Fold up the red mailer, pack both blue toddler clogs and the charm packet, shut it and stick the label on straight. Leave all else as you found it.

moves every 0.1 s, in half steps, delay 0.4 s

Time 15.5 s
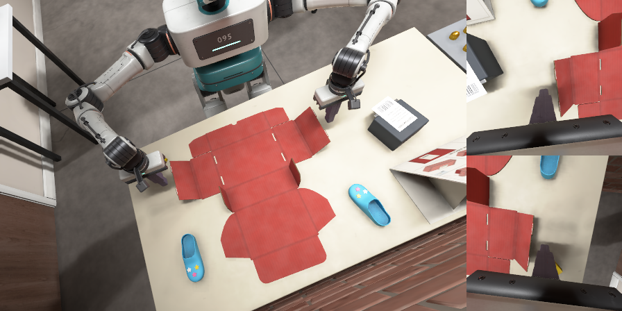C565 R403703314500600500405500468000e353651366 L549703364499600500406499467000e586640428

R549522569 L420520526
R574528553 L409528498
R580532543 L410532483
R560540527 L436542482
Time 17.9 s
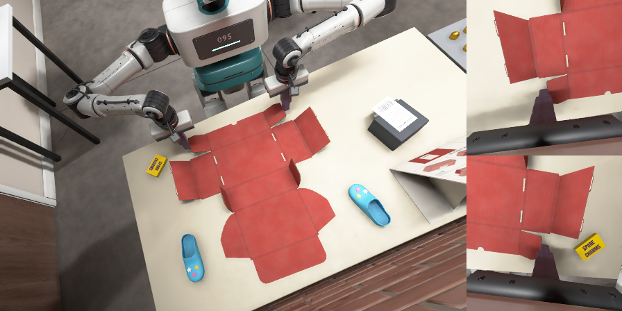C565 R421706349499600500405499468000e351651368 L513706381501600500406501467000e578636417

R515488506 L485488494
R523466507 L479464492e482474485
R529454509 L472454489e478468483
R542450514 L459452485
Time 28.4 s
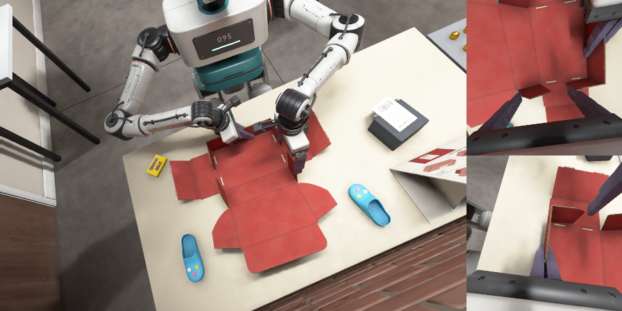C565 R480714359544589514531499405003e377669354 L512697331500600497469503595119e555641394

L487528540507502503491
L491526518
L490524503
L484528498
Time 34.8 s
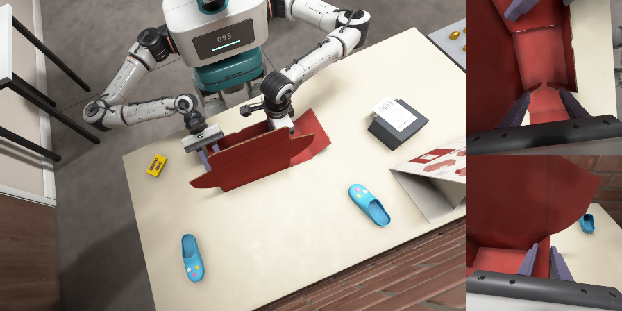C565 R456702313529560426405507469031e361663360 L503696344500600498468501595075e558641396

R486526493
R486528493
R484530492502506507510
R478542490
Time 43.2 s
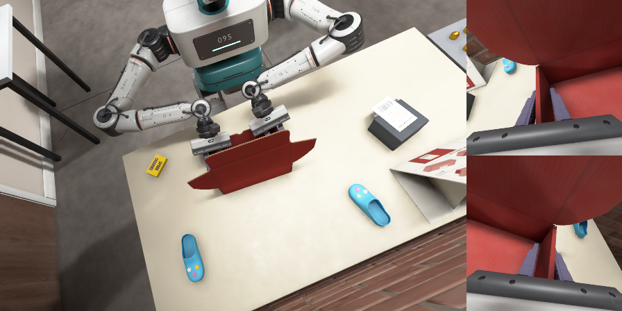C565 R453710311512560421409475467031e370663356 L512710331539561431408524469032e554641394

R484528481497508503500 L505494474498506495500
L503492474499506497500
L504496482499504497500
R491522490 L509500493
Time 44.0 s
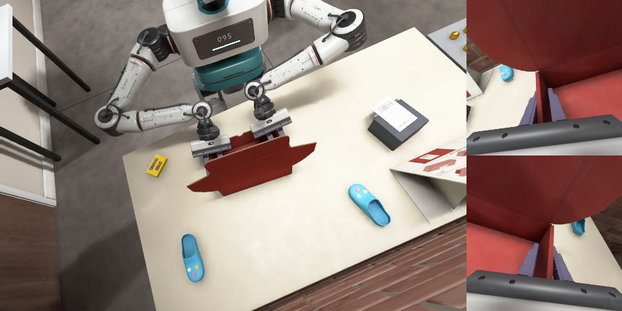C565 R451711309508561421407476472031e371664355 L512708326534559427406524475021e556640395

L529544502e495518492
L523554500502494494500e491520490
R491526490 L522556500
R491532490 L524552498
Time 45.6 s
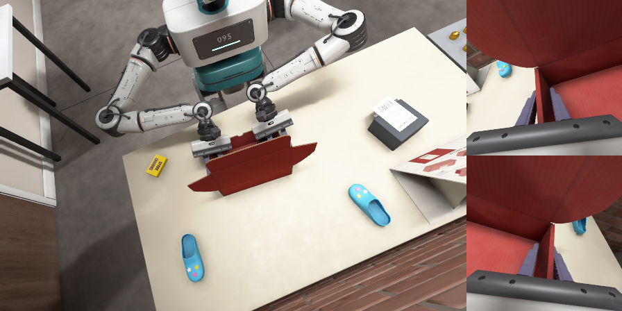C565 R452711309508562422407476471031e372664355 L513711327534562430406524475031e557642395

R496500499497500501506 L503498499499498497506
R496466499502502501500 L499466497502498501500
R497426501510504497510 L494426498505498508510e510456519
R494402521529506492500 L488402521517494523500e525442535
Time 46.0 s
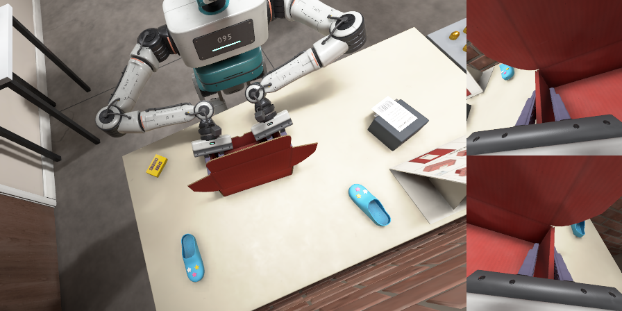C565 R453710308508559420407475472031e373663355 L513710326536559428407525473031e555641394

R485400541544508486505 L488398544527492536515e540448547
R445424520534504489500 L527418548523492530500e559468560
R406456482517500494506 L574440543511492515505e570482571
R386474462508498496500 L597454536504492506500
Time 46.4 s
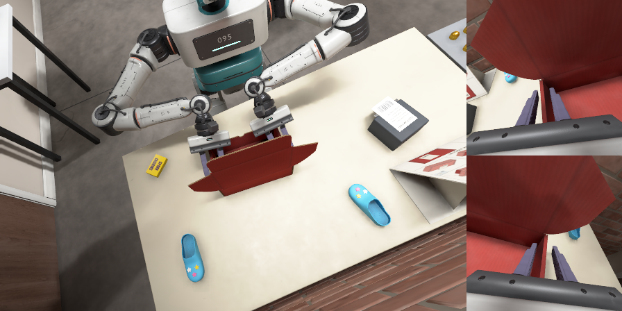C565 R452700309508564423406478473041e372659355 L513699326535564431406522473039e556637396

R383472458505498498506 L601454533502492505506
R383472458504498500500 L603456526503490503500
R389476454506498500509 L603456511503490503505
R409490436507498498500 L590472472505490504500e519506529
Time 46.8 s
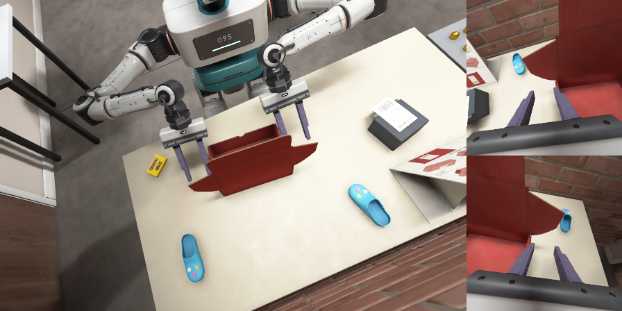C565 R438685310511578438405491471052e361651360 L522682336526577442405509469050e568629409

R440508416508498496506 L579492431504490506505e498504493
R489532404507498498500 L572510410503490503500e488510470
R536548403506498500506 L570524409501492503506e482514461
R559554405504498500500e575508436 L570532409500492504500
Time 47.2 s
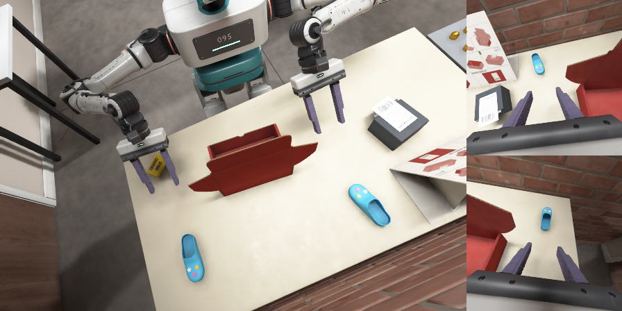C565 R414679300514580442405494469067e345653373 L544673339526579445407506463061e581630425

R565556405503500499506e585508438 L566538409500490504506
R565556405503500499500e594510443 L550552412501490503500
R563554412504498500500e601510448 L531570418501490503506
R542532445e567506470 L495586438500490504500
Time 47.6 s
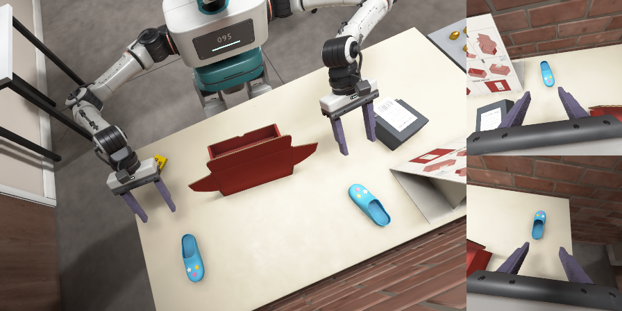C565 R414686280517583448406498466079e350654368 L559675321527582450409503458072e579632420

L465588463500492504500
L466560483
L485522494
hold
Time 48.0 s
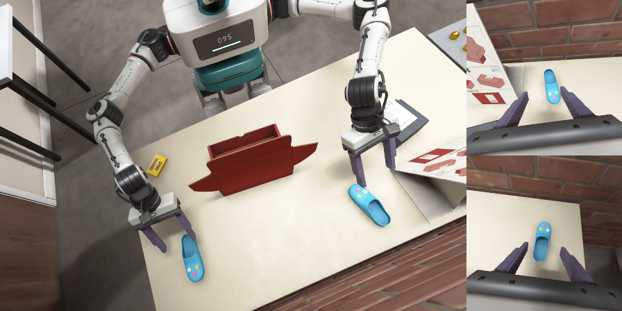C565 R426697261518585451406500465085e370656355 L569687303527584454413501451084e571638408

hold
hold
hold
hold
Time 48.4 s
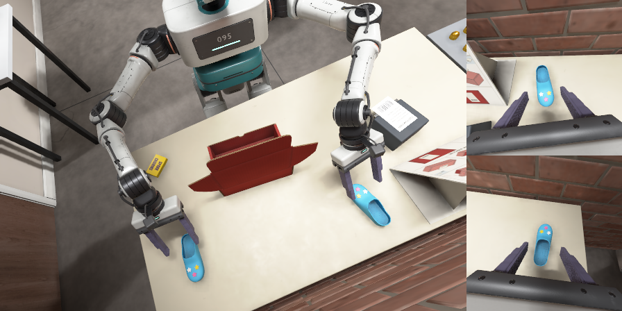C565 R427698260518585450406500466085e373656354 L564698300527585455414500448084e567643402

L499500502
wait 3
R506526485500502500495
R511552470500506500490
R513564464500506500500
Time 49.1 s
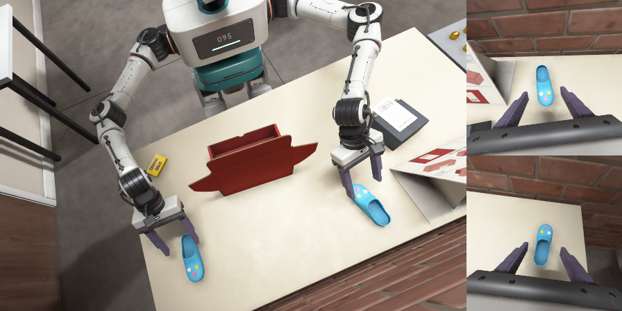C565 R427698260518585450406500466085e373656354 L564698300527585454414500449084e568643403

R513558466500506500486
R511546472
R508534479
R502518490
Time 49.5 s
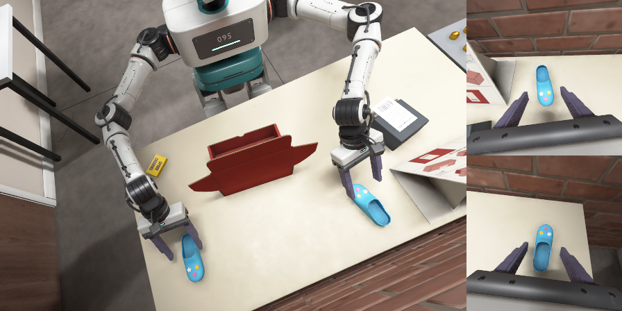C565 R429705256517585450405500468081e377658353 L564698300527585454414500449084e568643403

hold
hold
R500500500498500499482
hold
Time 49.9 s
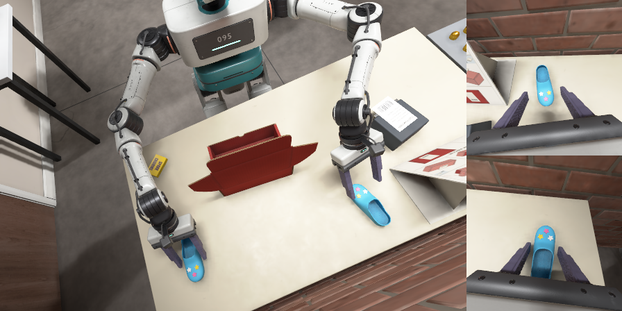C565 R431714251516585450405500470071e385662351 L564698300527585454414500449084e568643403

R498500499500500500500
hold
R502498501500500500497
hold
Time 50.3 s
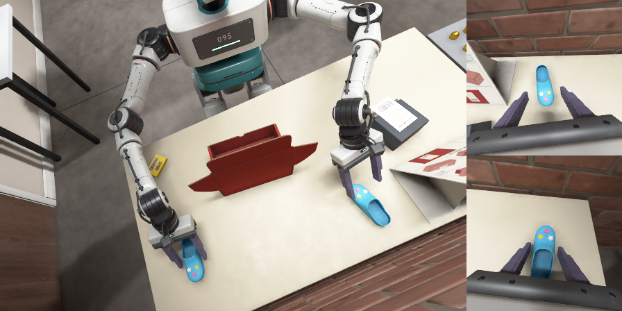C565 R430715251516585449405500470071e385662351 L564698300527585454414500449084e568643403

R500500500500500500490
hold
R500500500500500500490
R500500500500500500490
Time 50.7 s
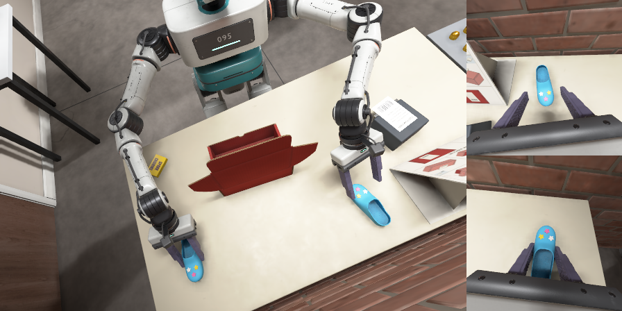C565 R431714251516585449405500470052e385662351 L564698300527585454414500449084e568643403

R500500500500500500490
hold
hold
R500500500500500500491
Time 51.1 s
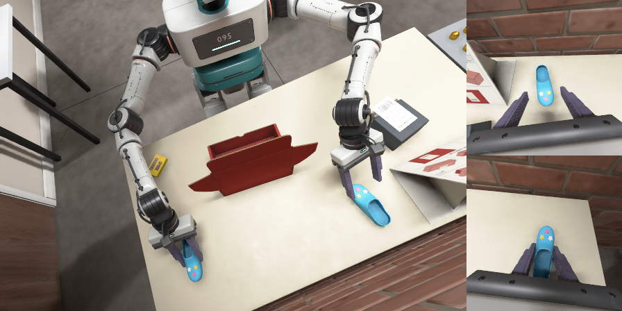C565 R431714251516585449405500470044e385662351 L564698300527585454414500449084e568643403

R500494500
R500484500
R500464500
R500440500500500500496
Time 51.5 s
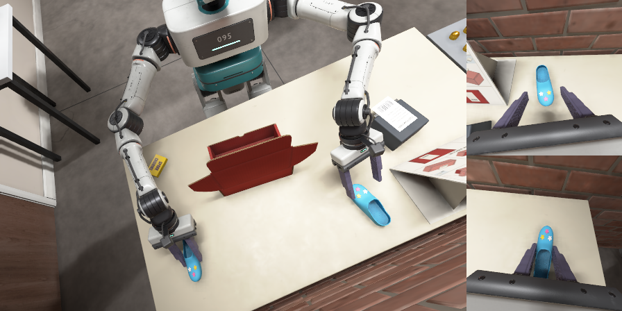C565 R431714251516585449405500470039e385662351 L564698300527585454414500449084e568643403

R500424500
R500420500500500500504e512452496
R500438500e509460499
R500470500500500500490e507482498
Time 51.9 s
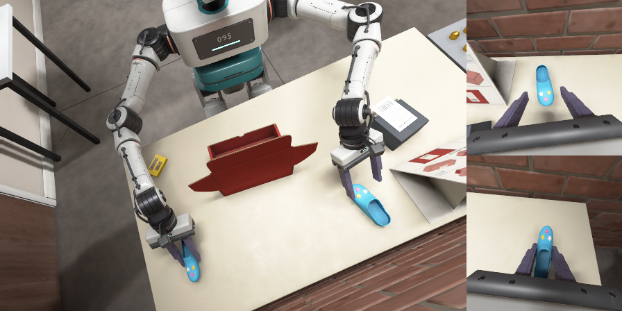C565 R430709251516585449405500470037e385661351 L564698300527585454414500449084e568643403

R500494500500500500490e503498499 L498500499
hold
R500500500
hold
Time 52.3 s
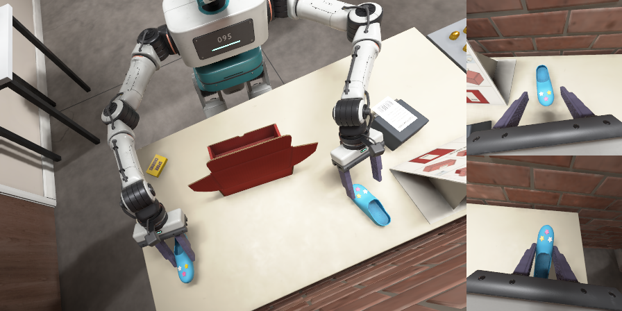C565 R430694251516585450405500470041e387652351 L564698300527585454414500449084e567643403

hold
R467492537502500501505 L509526486500498500495
R433484575504500501500 L517552472500498500490
R418482593506500500500 L518562468
R425482598508500501500 L518556468500500500496
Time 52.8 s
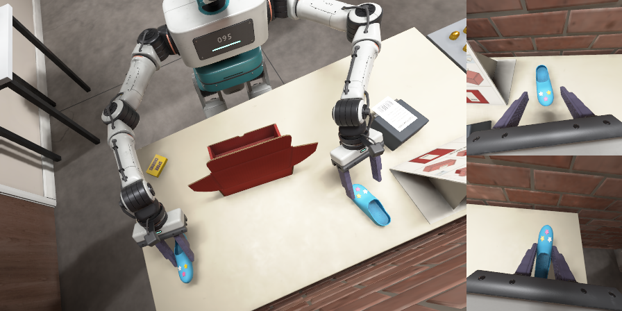C565 R431694251516585450405500470037e387652351 L564698300527585454414500449084e567643402

R438482603507500503500 L516548474
R452484610507500503500e420496553 L510534480498500499482
R484490616508500501500e437492549 L506516489
R516494617508500501500 L503506497500500500481
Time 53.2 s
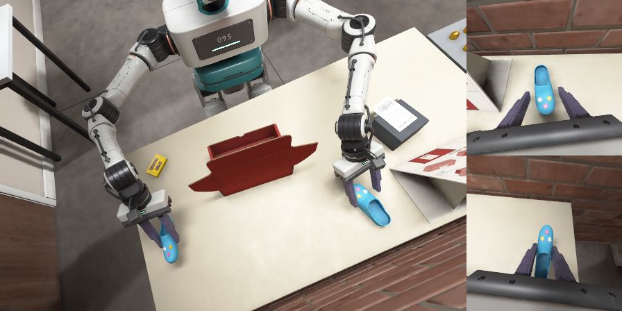C565 R417691266515586451405500470038e368653356 L567708294528585455415500448070e564648399

R543500612508500501500 L502506501
R564498603508502501500
R574496598507502503500
R583492593507500503500
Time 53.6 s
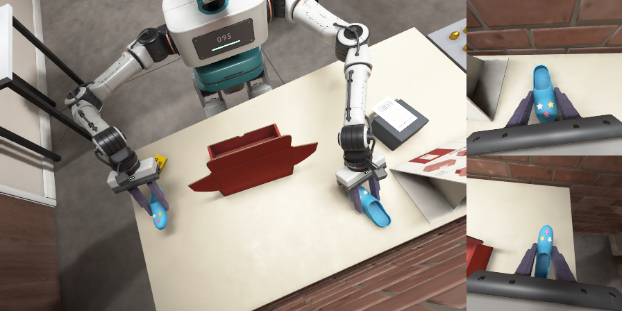C565 R410688290514588454404500471038e350653368 L569714291528585455415500448052e561653396

R592488579508498501500e553478460
R603486562506500500500e576470452 L500504500
R612492542506500500500e594472448 L500494500
R618502527506500500500 L500480500500500500493
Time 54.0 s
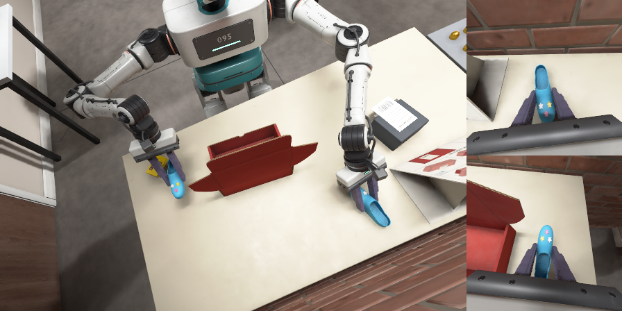C565 R424687312512590458404499472038e350652368 L569714291528585455415500448040e561653396

R620508517506500500500 L501452498500500500504
R622510511504500501500 L500430500
R621512509504500501500 L499418502e493458502
R613512506503500499500 L499424502e489458500
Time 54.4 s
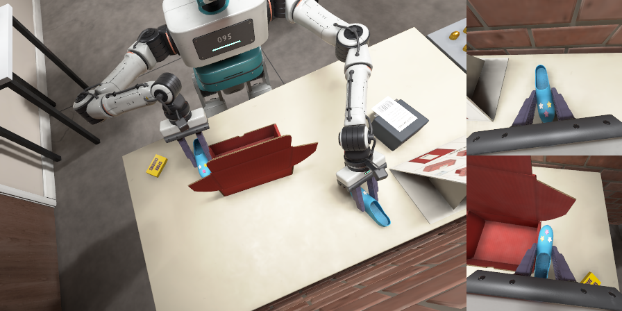C565 R447685323511592462404500472038e365647359 L569713291528585455415500448039e561653396

R570506503 L500452500
R523502500
hold
hold
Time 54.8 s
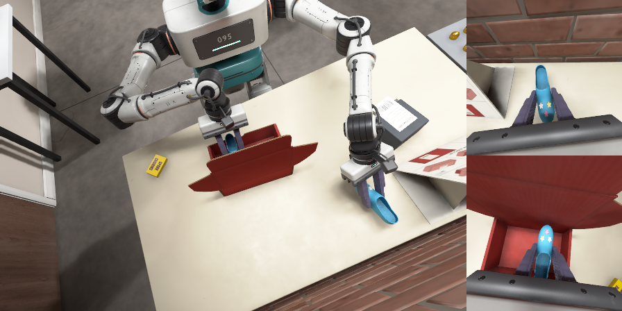C565 R473688326509594466404499473038e391644351 L569698291528585455415500448038e560647396

hold
L500500500
hold
hold
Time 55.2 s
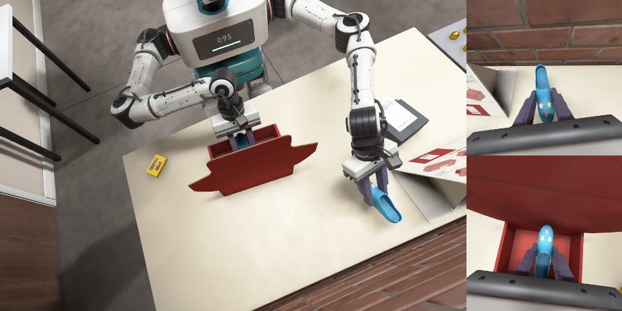C565 R479688326510594466404500472038e399644350 L569694291528585455415500448038e558643396

R500524500
R501548503
R501564503e497524497
R502568501 L502498507
R500568500 L506488541498502499500
R500564500 L513478580501504498500
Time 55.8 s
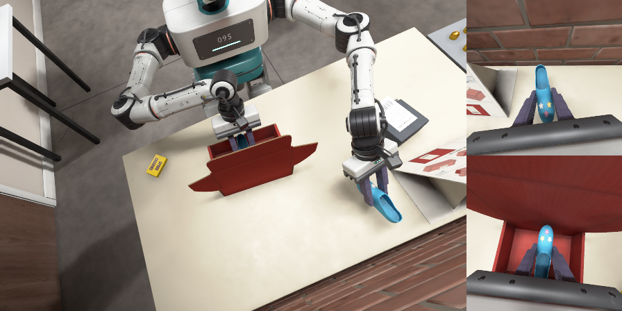C565 R479692326510594466404500472038e399645350 L569694291528585455415500448038e558643396

R501552503 L514472606503506499500
R500542500 L510470617503508499500
R498526499502500501522 L497470623503508499500e568480598
R500510500 L475472623503508497500
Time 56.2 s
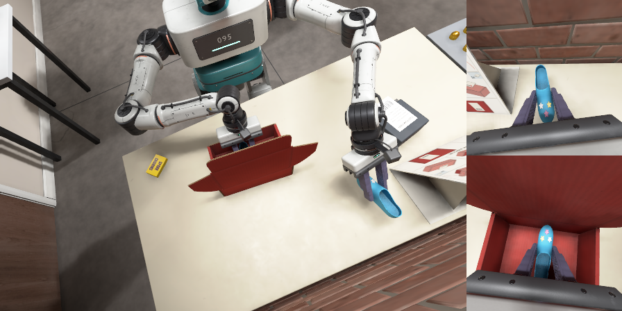C565 R479706326510594466404500472038e398652349 L570693297528584454414501449038e563642399

L448478611505508498500
L420484594505508498500
R499484504 L402484581503508497500
R497458507 L392482571503508497500e489470496
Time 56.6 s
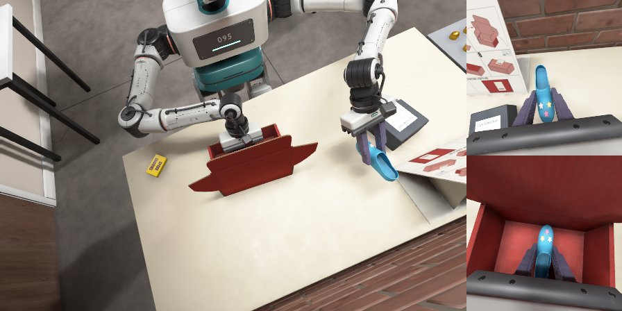C565 R479713327510594466404500472041e397657349 L570686322527584453412502453038e581639419

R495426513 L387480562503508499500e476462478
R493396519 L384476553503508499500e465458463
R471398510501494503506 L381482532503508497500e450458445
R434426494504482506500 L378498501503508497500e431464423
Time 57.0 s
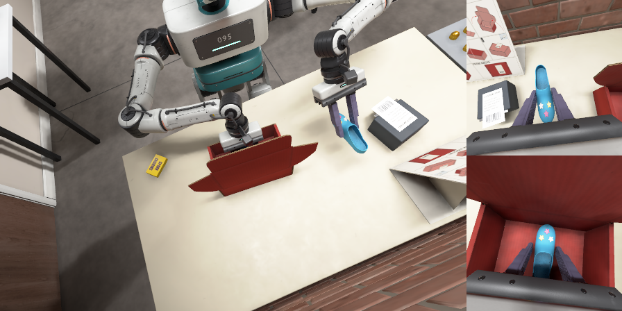C565 R479712327510594467404500472060e397657349 L553682341526584452409505459038e585636429

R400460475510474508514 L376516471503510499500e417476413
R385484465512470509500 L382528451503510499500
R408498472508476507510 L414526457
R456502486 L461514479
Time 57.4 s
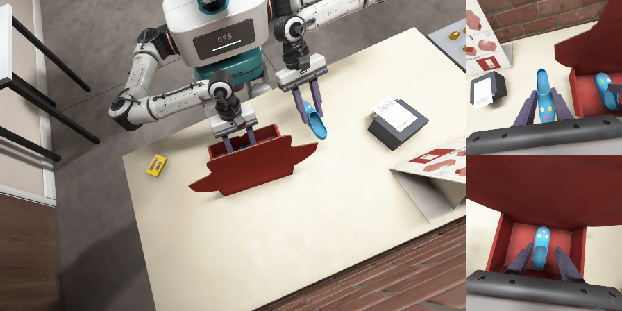C565 R474692330510594467405499469060e396647350 L528678350525584452407508464033e578628422

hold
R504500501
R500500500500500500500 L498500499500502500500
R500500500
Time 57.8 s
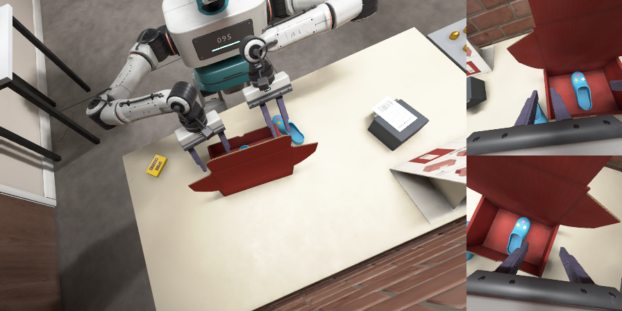C565 R453689324511596475413497452082e377647353 L506683342525584452405510469033e560625404

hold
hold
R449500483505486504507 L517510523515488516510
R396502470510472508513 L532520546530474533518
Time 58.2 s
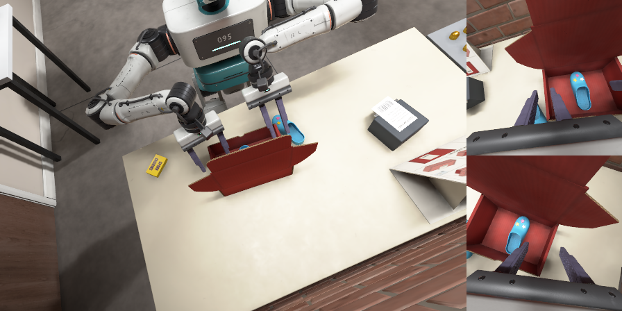C565 R453688324510596475413497451082e377648354 L506683342524584452405509470033e559625403

R372508476512466509500 L538524553537470539500
R374514495511466511520 L538524553537470537526
R376524518511466511500 L539524555535470537500
R382532535511466511506e424512555 L536522552533472536500
